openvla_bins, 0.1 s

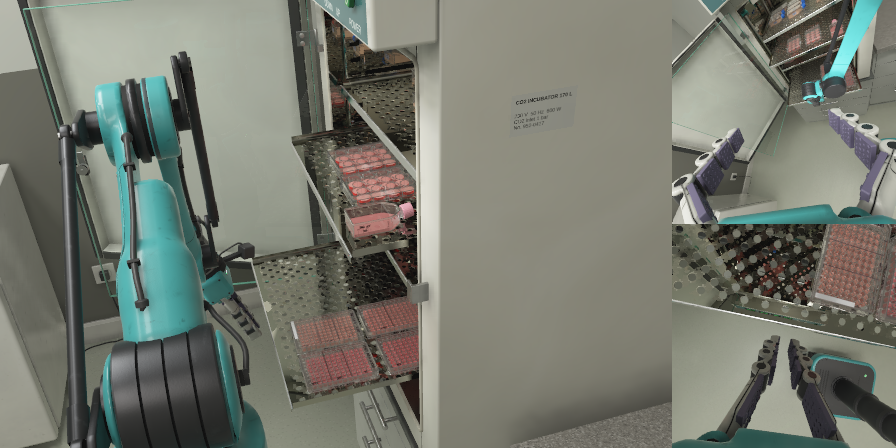R -165 201 1292, 43 73 53, 25 47 -85, 15. L -555 -136 942, 70 13 70, 47 66 -59, 116. Camera 815, -7 -86 -50

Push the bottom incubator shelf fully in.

131 128 129 128 128 128 33 128 128 128 128 128 128 255
